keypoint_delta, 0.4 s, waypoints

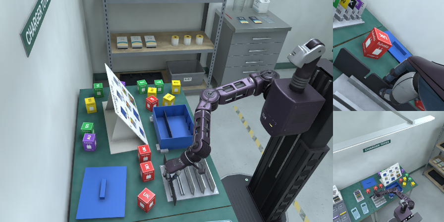R 73 946 658, -12 99 -2, -97 -12 -20, 0, tips 13 32 104, 21 43 106, 5 44 104, -9 34 55, -18 33 49. Base. Camera 998, 4 65 76, 100 -6 0

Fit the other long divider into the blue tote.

R501495500t504528485i495485493m499489494r500500497l501500497 B500500500
